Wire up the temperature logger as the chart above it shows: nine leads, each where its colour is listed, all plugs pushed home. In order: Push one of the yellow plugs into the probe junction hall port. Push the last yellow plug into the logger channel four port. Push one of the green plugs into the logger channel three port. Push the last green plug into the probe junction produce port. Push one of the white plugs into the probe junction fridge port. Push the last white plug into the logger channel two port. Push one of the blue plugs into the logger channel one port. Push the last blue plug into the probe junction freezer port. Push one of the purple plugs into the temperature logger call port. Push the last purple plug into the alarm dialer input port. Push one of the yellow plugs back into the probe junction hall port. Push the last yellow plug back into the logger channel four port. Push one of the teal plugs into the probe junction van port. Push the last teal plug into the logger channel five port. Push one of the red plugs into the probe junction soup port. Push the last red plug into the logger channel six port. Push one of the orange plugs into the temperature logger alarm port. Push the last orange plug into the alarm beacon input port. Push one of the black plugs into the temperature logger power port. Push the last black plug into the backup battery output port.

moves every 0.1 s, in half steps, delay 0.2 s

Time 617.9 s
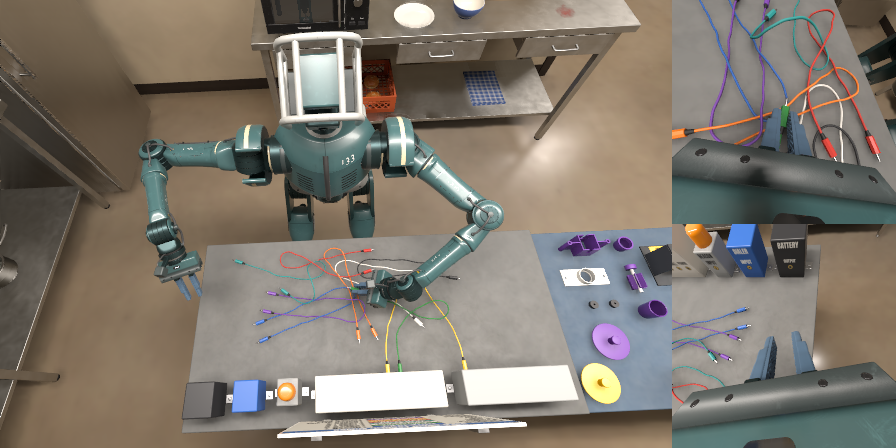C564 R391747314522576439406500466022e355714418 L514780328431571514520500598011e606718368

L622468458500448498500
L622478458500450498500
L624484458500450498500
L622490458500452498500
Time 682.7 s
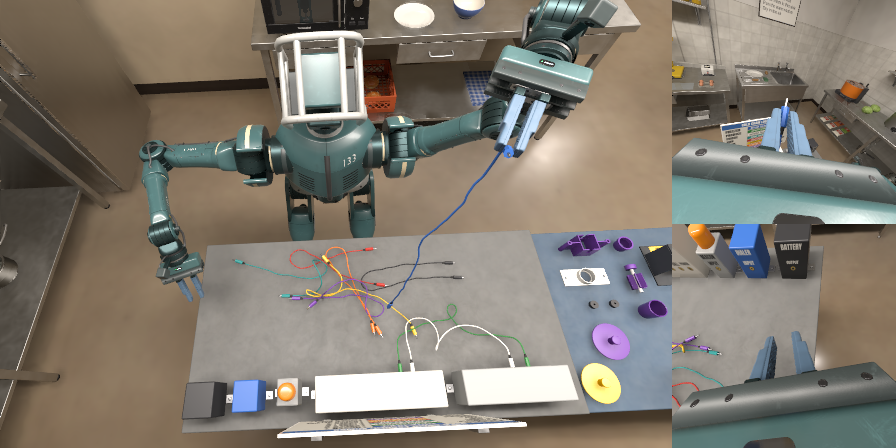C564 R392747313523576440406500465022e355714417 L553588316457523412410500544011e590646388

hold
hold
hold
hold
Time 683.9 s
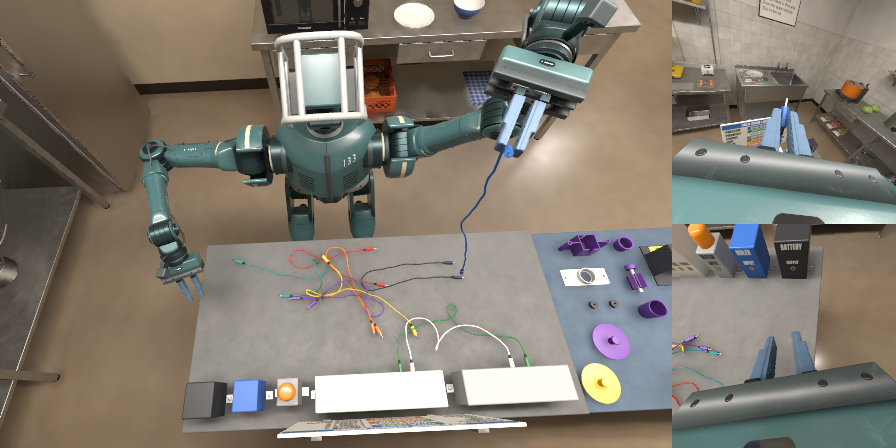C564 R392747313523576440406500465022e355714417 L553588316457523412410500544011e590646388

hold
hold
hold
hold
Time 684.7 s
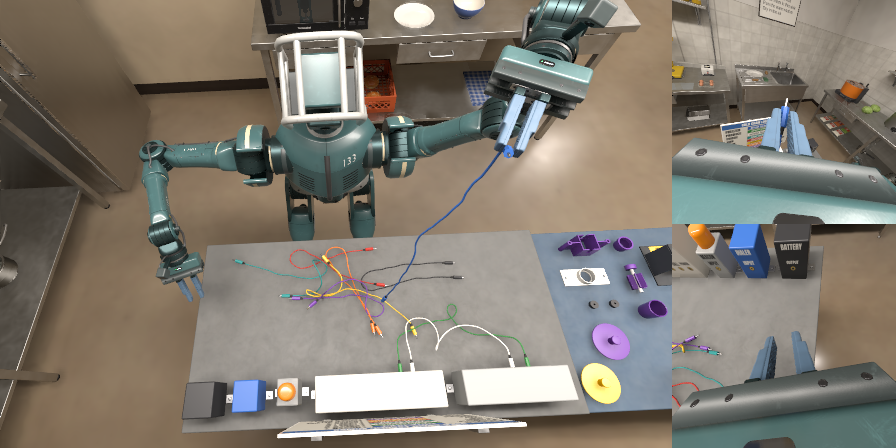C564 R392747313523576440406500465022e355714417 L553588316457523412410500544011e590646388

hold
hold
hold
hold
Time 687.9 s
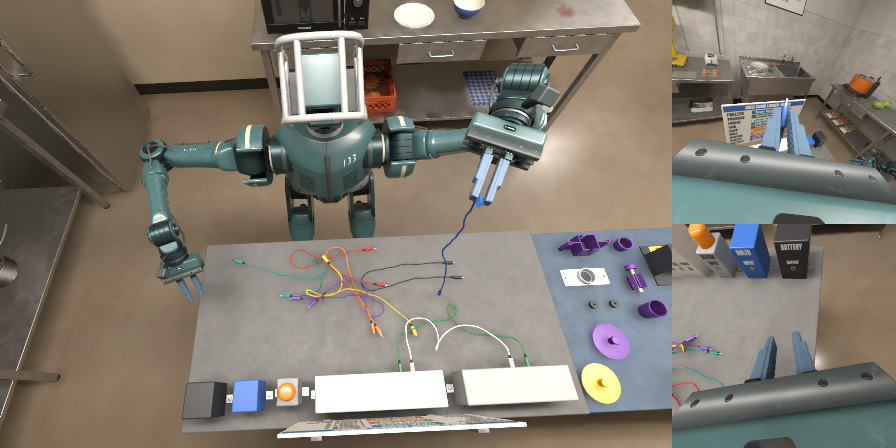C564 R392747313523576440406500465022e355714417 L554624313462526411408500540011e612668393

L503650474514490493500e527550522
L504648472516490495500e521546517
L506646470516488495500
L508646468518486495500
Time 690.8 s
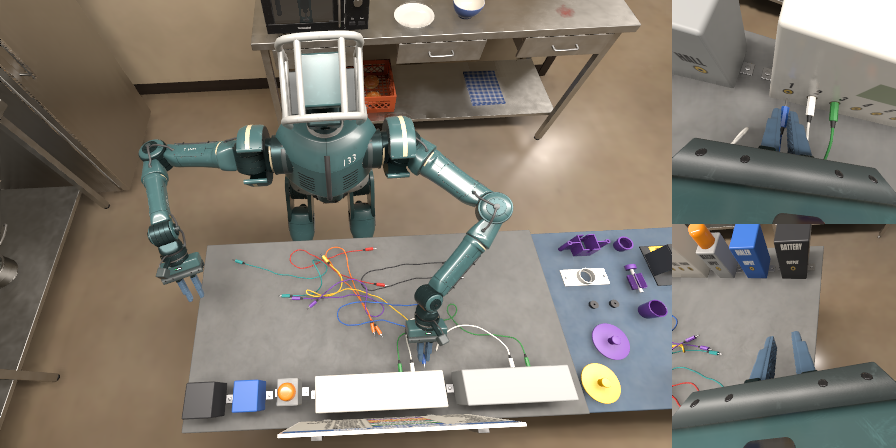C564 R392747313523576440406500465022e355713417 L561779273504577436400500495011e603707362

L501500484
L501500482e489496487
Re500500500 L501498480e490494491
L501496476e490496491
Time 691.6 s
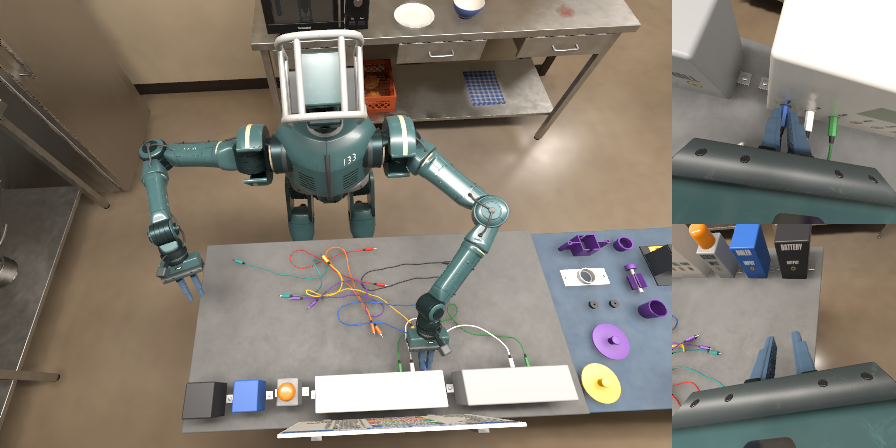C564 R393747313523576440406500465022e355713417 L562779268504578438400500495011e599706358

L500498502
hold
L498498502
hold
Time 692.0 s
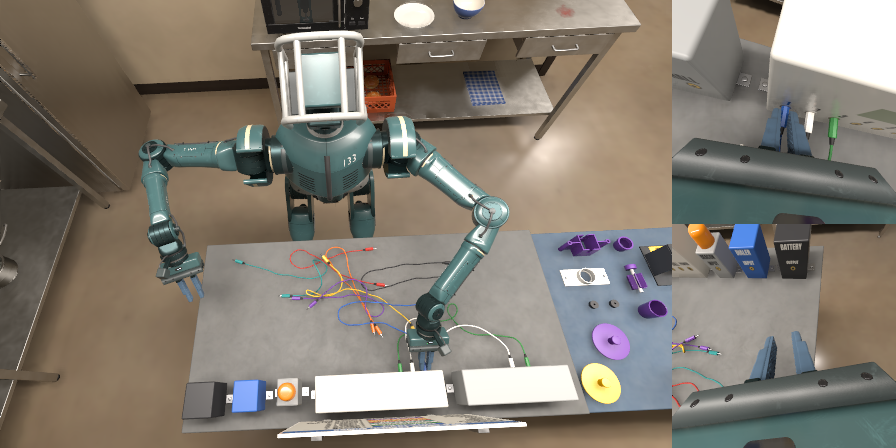C564 R392747313523576440406500465022e355713417 L562779268504577436400500495011e600706359

hold
L498498502498500502511
hold
hold
hold
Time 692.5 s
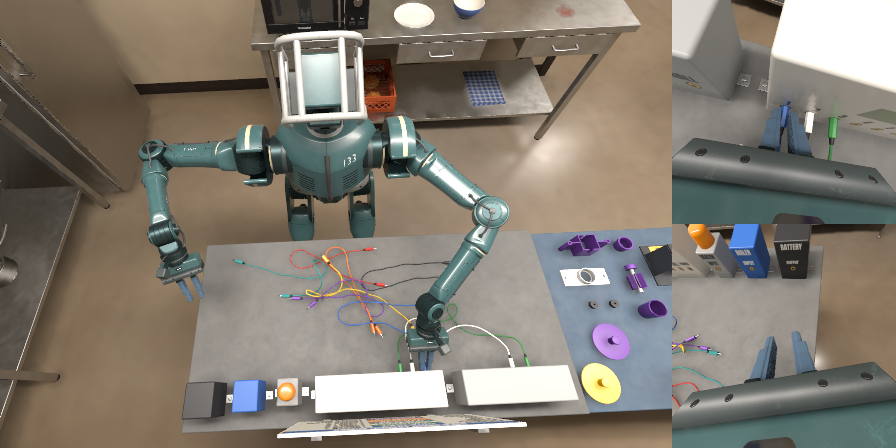C564 R392747313523576440406500465022e355713417 L561779268503576435400500495020e600706359

L501490510502494498500
L500470528502484498500
L499456550500466500500
L500460570502448500500e508484504
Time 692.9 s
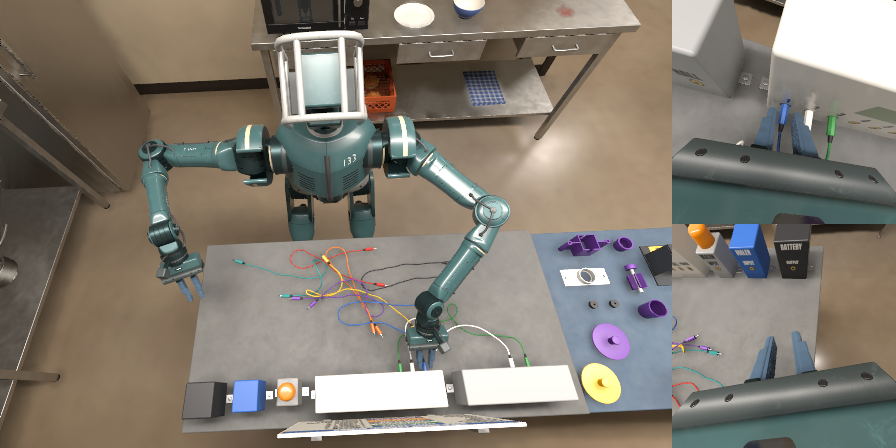C564 R392747313523576440406500465022e355713417 L561776270507577436401500489022e601705360

L499472580502438500500e492486494
L497486580502434500500e481494481
L500500576502432500500e473506474
L500506572502432500500e468510470
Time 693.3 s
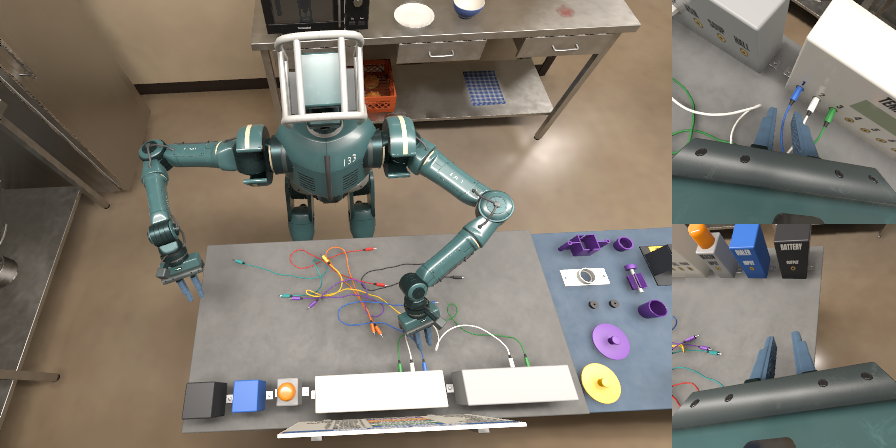C564 R392747313523576440406500465022e355713417 L561769286532576444413500450022e601703360

L502512572504432500500
L500514570504432500500
L502518570504432500500
L502518568502432500500
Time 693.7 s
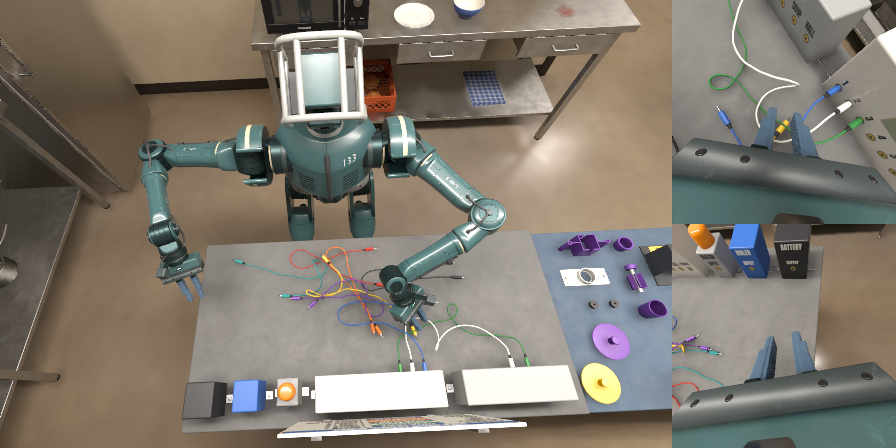C564 R392747313523576440406500465022e355713417 L561771301554577465447499415022e595706354

L504520564502434500500e477518485
L505522556502440500500e479498485
L505520544502450500500e483488487
L508518529502462500500e490496493
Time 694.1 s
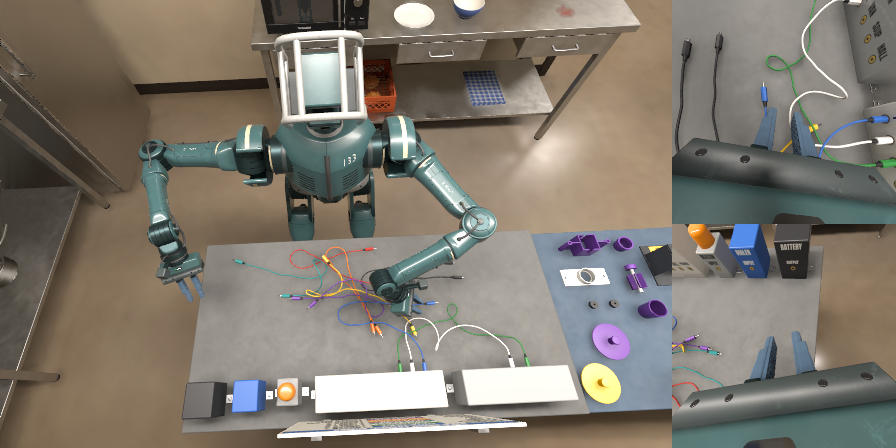C564 R392747313523576440406500465022e355713417 L562775314564577493490499400022e591709351

L507514514502476500500e496504498
L504508506e500502500
L502502502500498500500
hold
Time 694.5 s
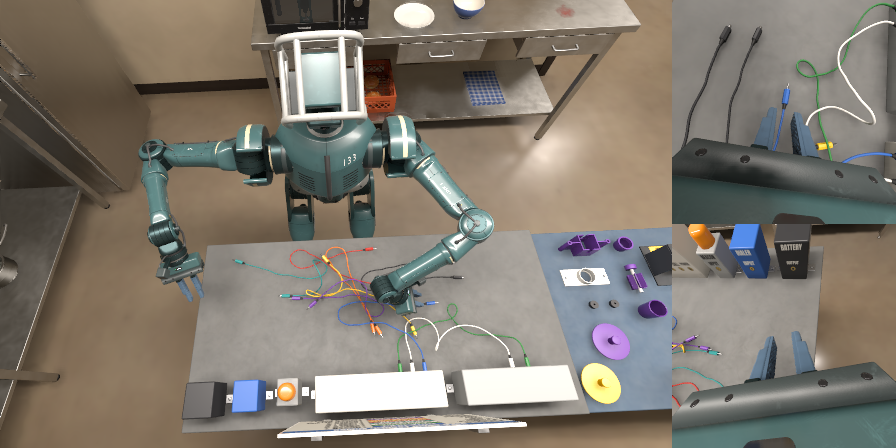C564 R393747313523576440406500465022e355713417 L563777318564577506510500400022e589709350

L500500500
L508504498
L524510499
L538520500
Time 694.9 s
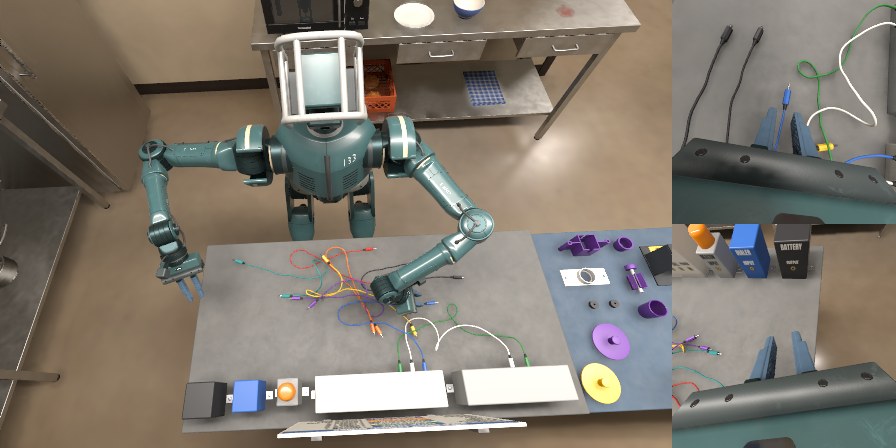C564 R392747313523576440406500465022e355713417 L564778318564577506509500400022e590709351

L542530500
L536536500
L528534500
L518528499
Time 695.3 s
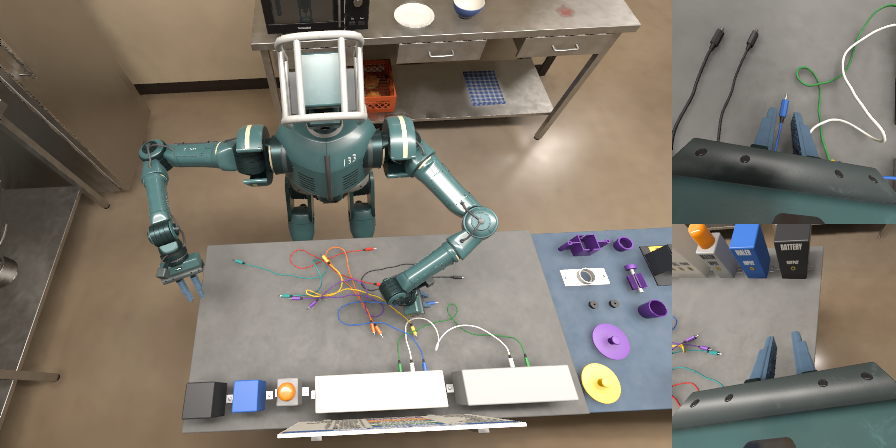C564 R392747313523576440406500465022e355713417 L572783318564577506510500400022e594711354

L514520501
L508512500
L504506500
hold
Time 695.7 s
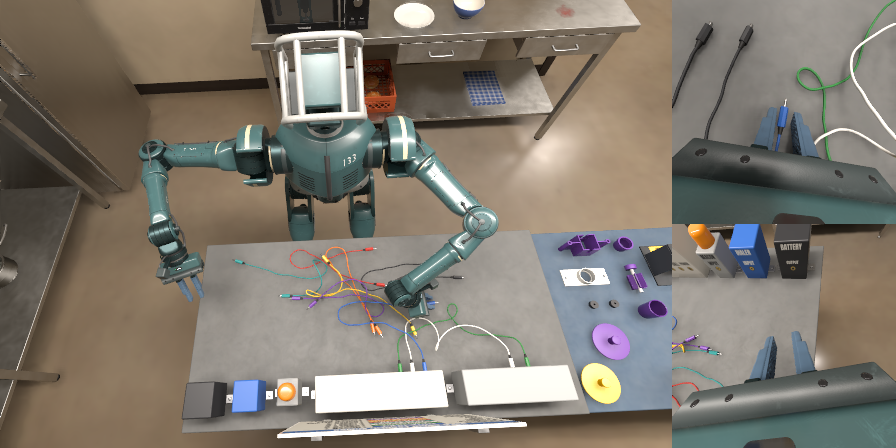C564 R392747313523576440406500465022e355713417 L575788318564577506509500400022e595712355

hold
L500500500500500500478
hold
hold
hold
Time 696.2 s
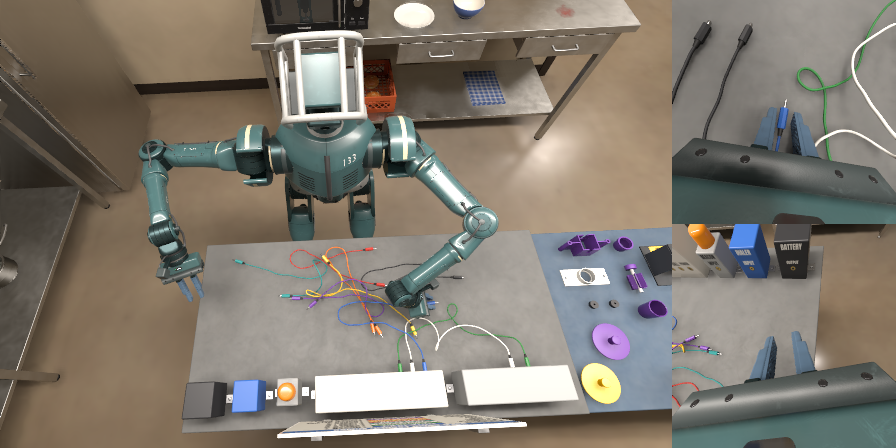C564 R392747313523576440406500465022e355713417 L575788318564577506509500400014e595713355

hold
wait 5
L506474496500512500500
L517448491500526500500
L541438480498544500500
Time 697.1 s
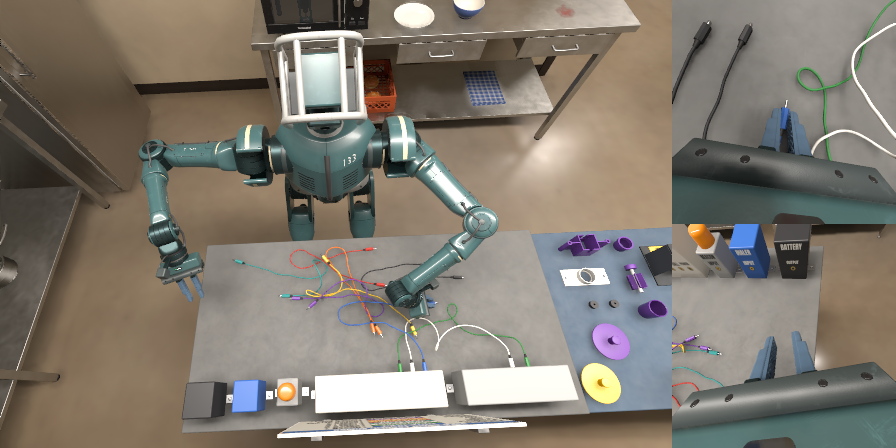C564 R392747313523576440406500465022e355713417 L575788318564577506509500400011e596712355

L564446470498556500500e559452555
L578456460498564500500e562456572
L583466457498566500500
L583476455498566500500
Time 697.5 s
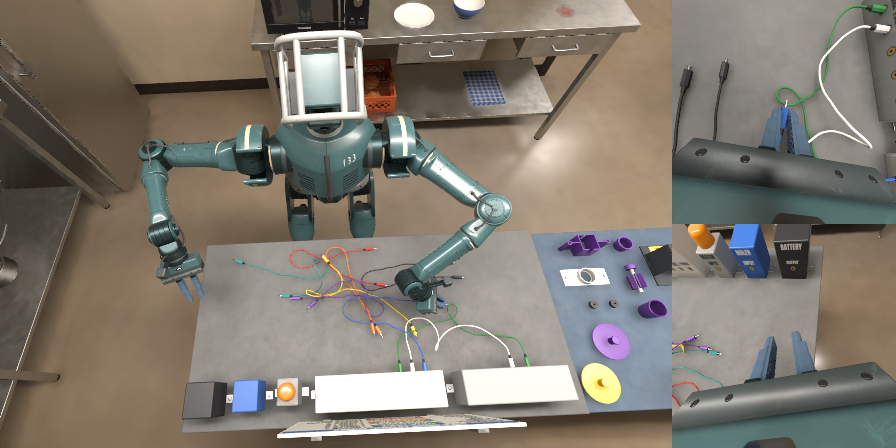C564 R392747313523576440406500465022e355713417 L583777314563577488481500402011e604704363

L583480455498566498500
L587486455498566498500
L585488455498566500500
L583490455498566500500
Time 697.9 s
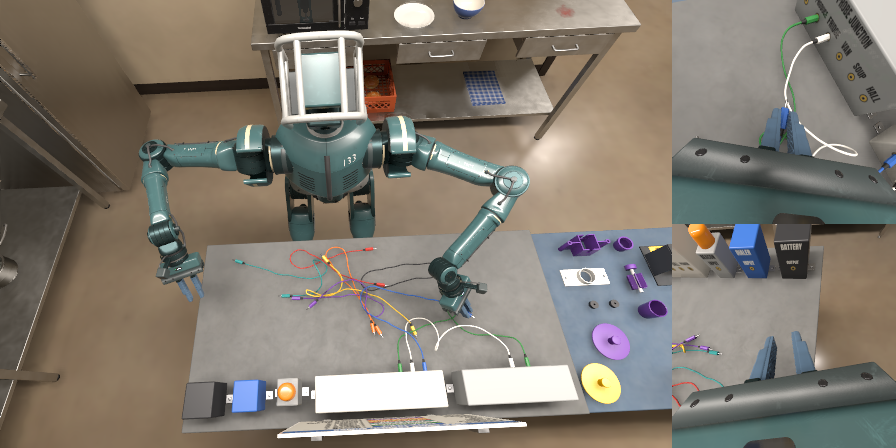C564 R392747313523576440406500465022e355713417 L603771304548577458433500425011e618701386

L579490456498562500500
L570492462498556500500
L560492469498548500500e502494508
L550494475498542498500e498494498
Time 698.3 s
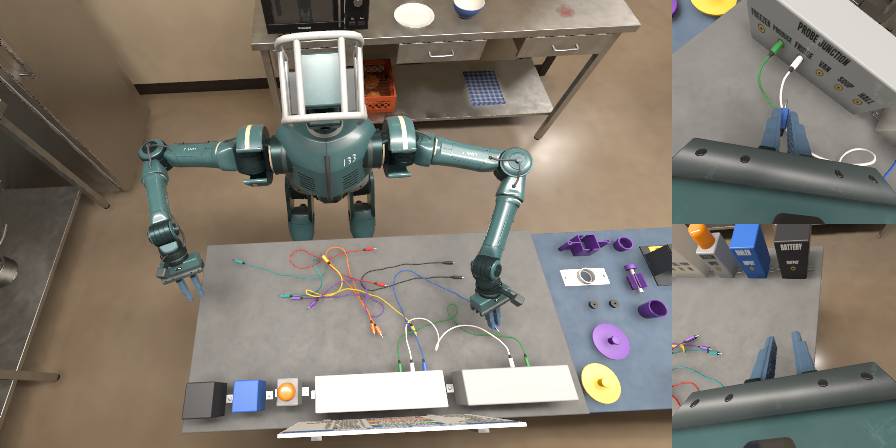C564 R392747313523576440406500465022e355713417 L618770296526578443409500458011e622702396

L537496480498536498500e496496494
L525496485498526498500
L510494493498514498500
hold
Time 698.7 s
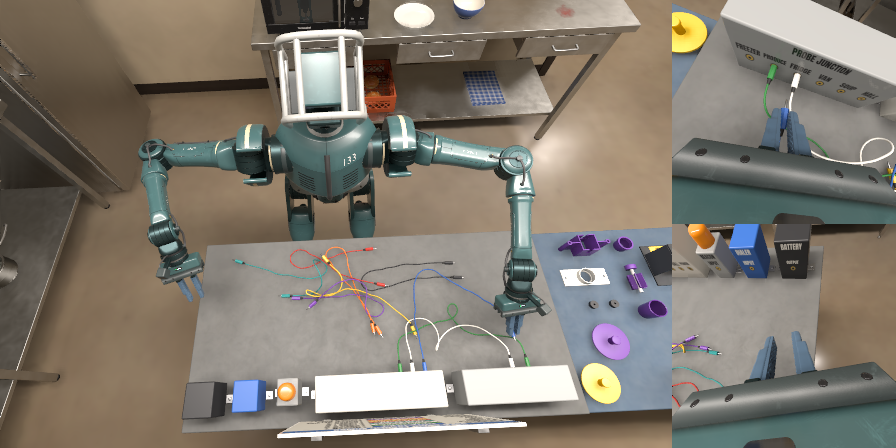C564 R392747313523576440406500465022e355713417 L628769291507578437401500488011e622701396

hold
L500502500
B501501500
B501507500
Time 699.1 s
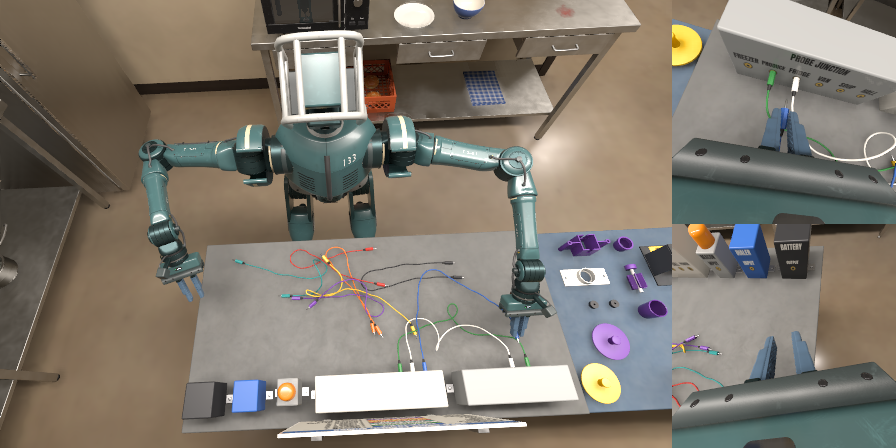C564 R392747313523576440406500465022e355713417 L630769290504577436400500495011e622701396

B500515500
B499523500
B500528500
B500531500
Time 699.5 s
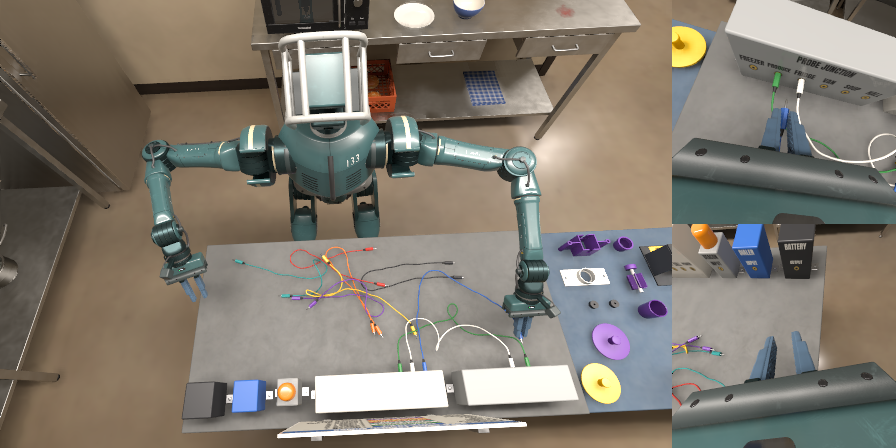C564 R398747313523576440406500465022e361713417 L635769290504577436400500495011e627701396

B500529500
B500523500
B500516500
hold
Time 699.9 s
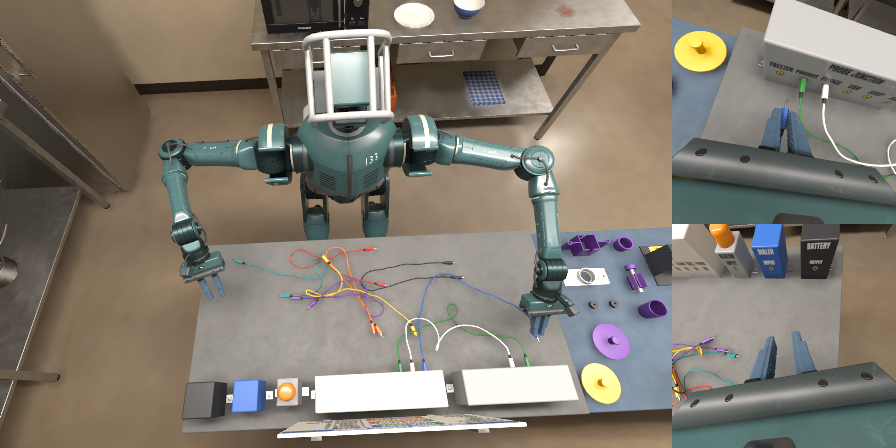C564 R410747314523576440406500465022e373713418 L647769291504577436400500495011e639701397

hold
hold
hold
hold
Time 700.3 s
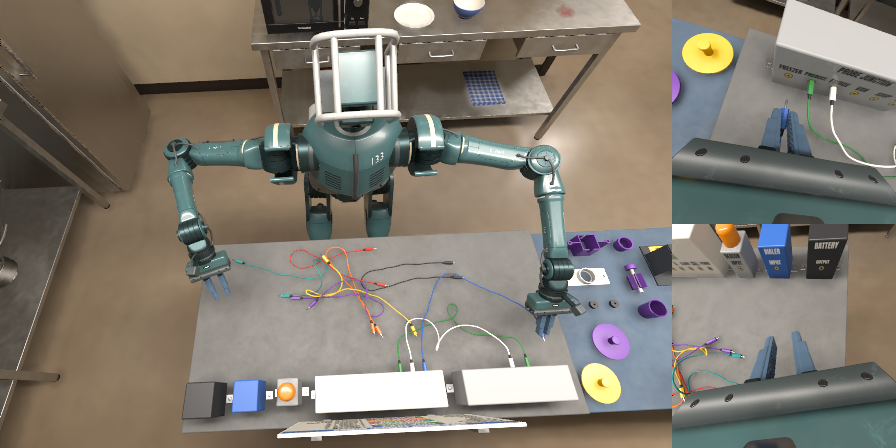C564 R411747314523576440406500465022e374713418 L648769291504577436400500495011e641701397

hold
hold
L501514484
L504530468
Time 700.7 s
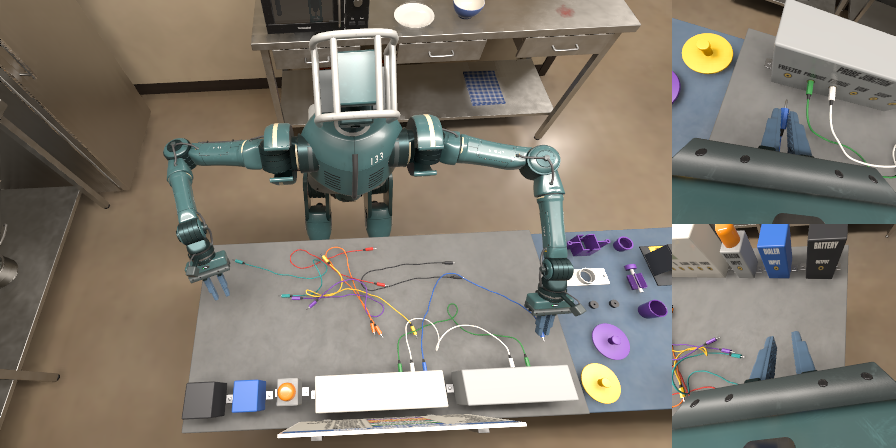C564 R411747314523576440406500465022e374713418 L648769291504577436400500495011e640701397

L505540456
L507540452
L504532460
L504522470
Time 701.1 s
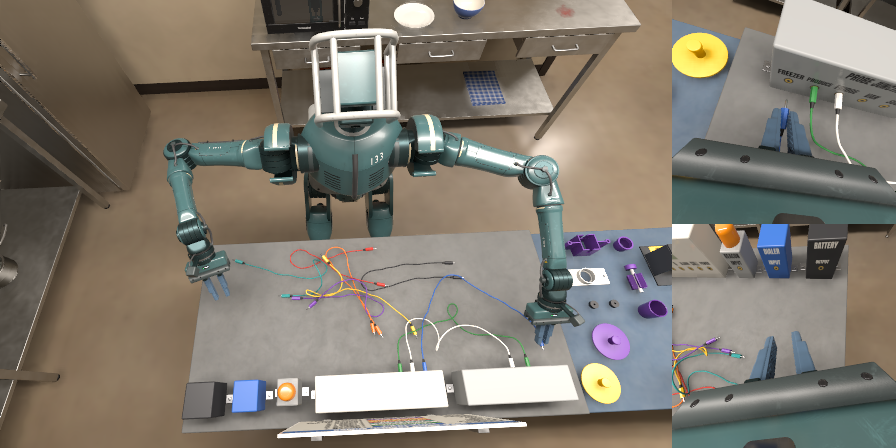C564 R411747314523576440406500465022e374713418 L649776283503577437400500495011e637704386

L503510484
hold
hold
hold
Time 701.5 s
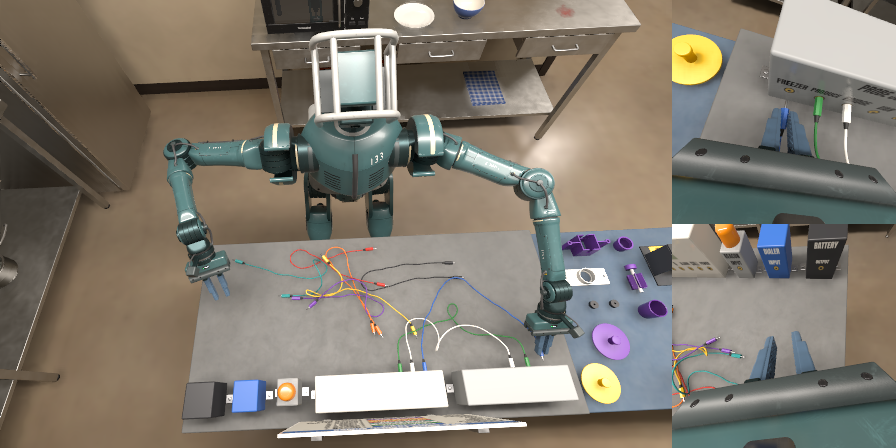C564 R411747314523576440406500465022e374713418 L650779279504577436400500495011e635706382

hold
hold
L498500502
hold
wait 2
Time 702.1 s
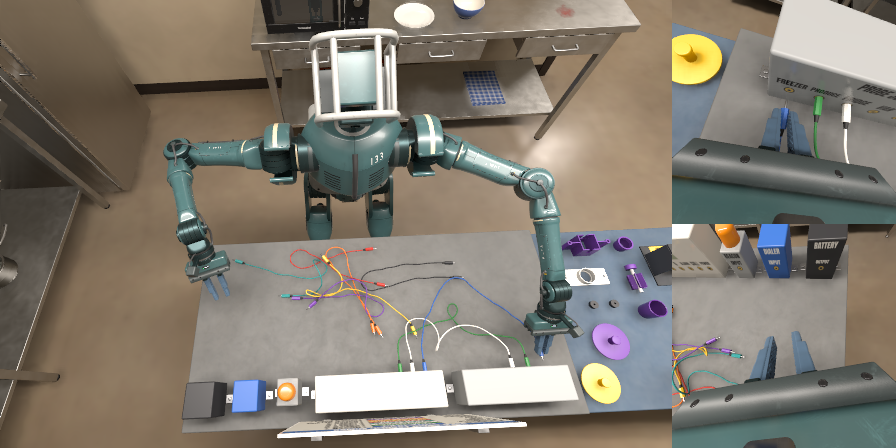C564 R411747314523576440406500465022e374713418 L649779279504577436400500495011e635706382

L500498492502500500500
L501498486506500500500
L499500484
L499502486
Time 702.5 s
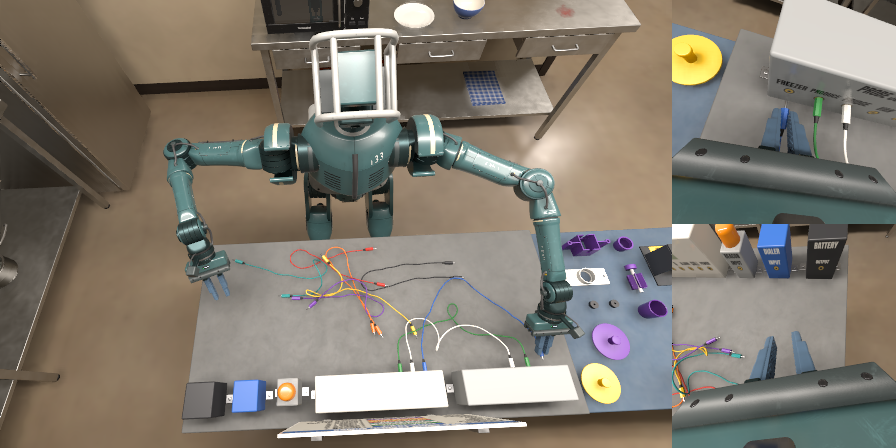C564 R411747314523576440406500465022e374713418 L650779278503578438400500495011e634706380

L501500486
L501500484
L501500484
L501498480
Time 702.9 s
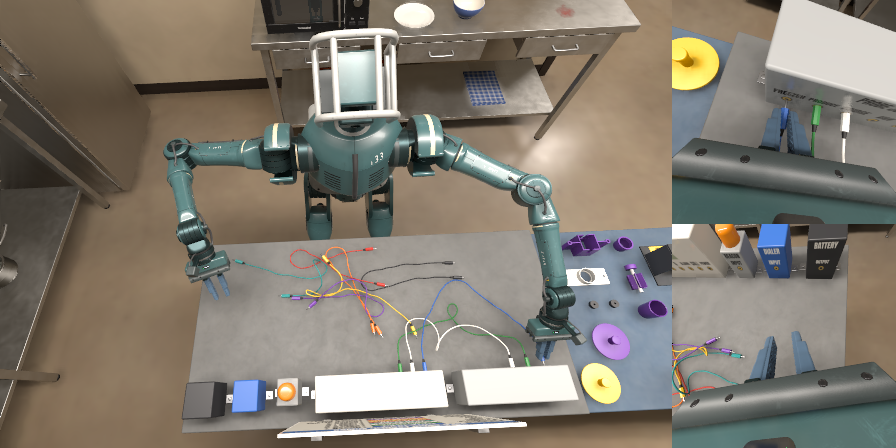C564 R411747314523576440406500465022e374713418 L650779275503579439400500495011e632707377

L501494476
L502492474
L501492478
hold
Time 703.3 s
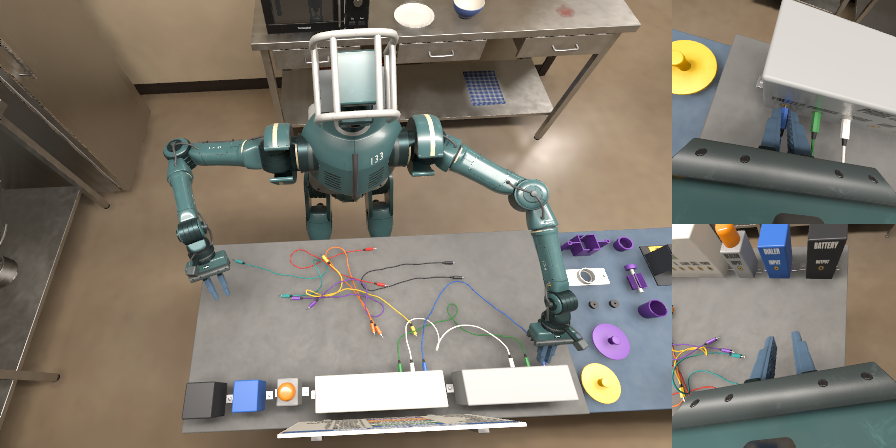C564 R411747314523576440406500465022e374713418 L650779272503580440400500495011e630708373

L500494494
L500496504
L500498506
hold
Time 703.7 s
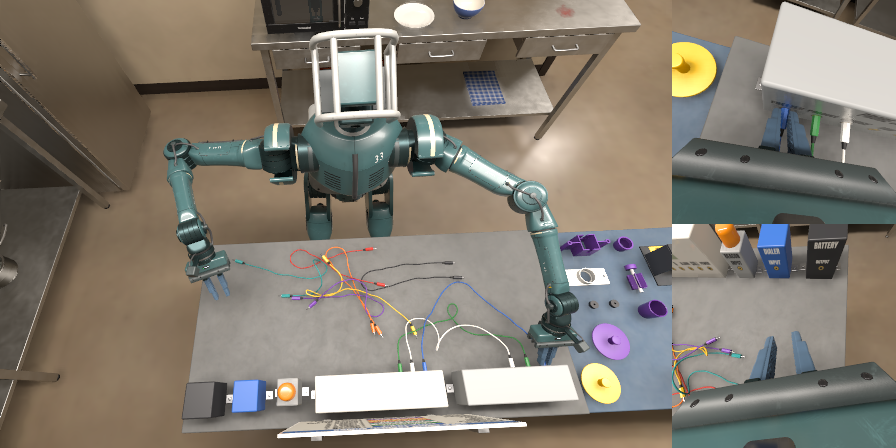C564 R411747314523576440406500465022e374713418 L650779271503579439400500495011e630708373

hold
L500496504500502500511
hold
hold
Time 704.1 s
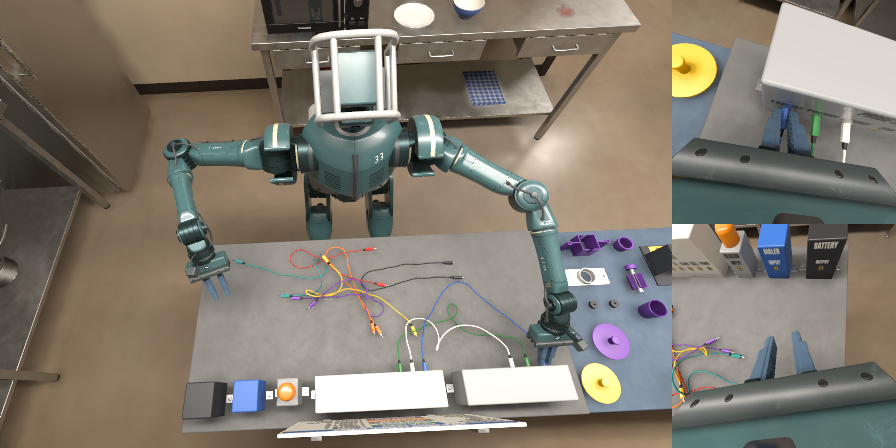C564 R411747314523576440406500465022e374713418 L650779271503579438400500495011e630708374

L500500502
L498500504
L483482515500506500500
L464464530500512500500
